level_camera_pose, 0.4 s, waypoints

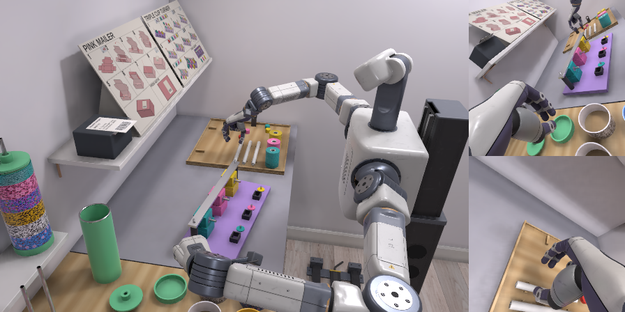R 9 746 1426, -1 100 -1, -92 -1 40, 42, tips 15 18 124, 24 75 126, 6 75 125, -10 40 66, -22 39 60. L -79 689 662, -12 94 32, 31 34 -89, 5, tips 15 -37 124, 24 -57 125, 6 -56 126, -10 -40 66, -22 -39 60. Base. Camera 861, 1 50 87, 100 -1 0
R502686607499600499408499540042t500500500i500500500m500500500r500500500l500500500 L480672415488594532531534411005t500500500i500500500m500500500r500500500l500500500 B500500500

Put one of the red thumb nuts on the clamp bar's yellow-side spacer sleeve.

R509694646500600500410500543042i500501500 L480672415489594532531534411005
